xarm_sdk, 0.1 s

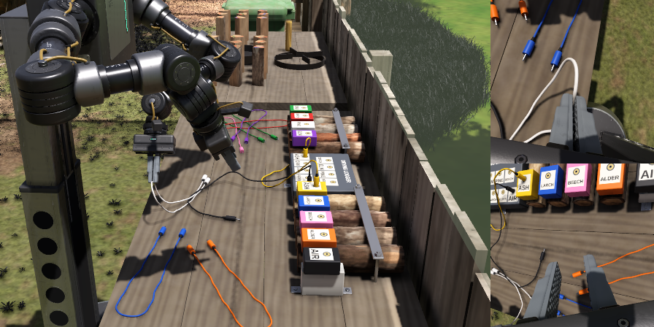R 477 -402 1143, 33 41 -85, 33 -89 -31, 27. L 234 -152 967, 2 -57 -82, -100 -3 0, 2. Base. Camera 589 -1634 1701, -6 91 -42, 100 7 0
right.set_servo_cartesian([476.6, -402.4, 1143.2, -159.9, -25.7, 11.0])
right.set_gripper_position(207)
left.set_servo_cartesian([233.5, -152.1, 967.5, 179.7, -34.4, -88.0])
left.set_gripper_position(18)
base.move(0.0, 0.0, 0.0)

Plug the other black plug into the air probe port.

right.set_servo_cartesian([476.6, -401.7, 1143.5, -160.0, -25.7, 11.0])
left.set_servo_cartesian([223.0, -97.9, 964.3, 179.7, -34.5, -88.0])
left.set_gripper_position(0)
